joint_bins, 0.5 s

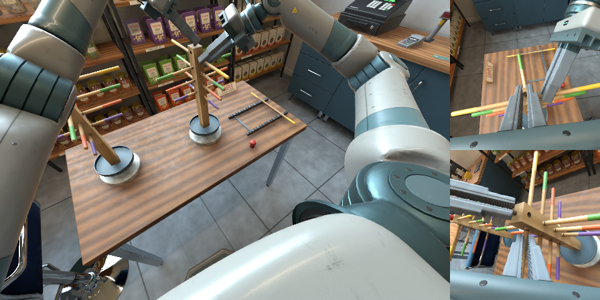R joints 77 61 -56 101 -73 65 41, 672 -266 1157, 40 68 -61, 12 -70 -70, 9. L joints 93 -12 -48 45 -99 86 -29, 718 -256 1211, 6 -63 -77, -100 -10 0, 9. Torso joints 704. Base. Camera 122 -40 1422, 54 -30 -79, -49 -87 0

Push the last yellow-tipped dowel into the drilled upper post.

128 128 128 128 129 129 128 52 128 128 128 128 128 128 128 0 128 128 128 128
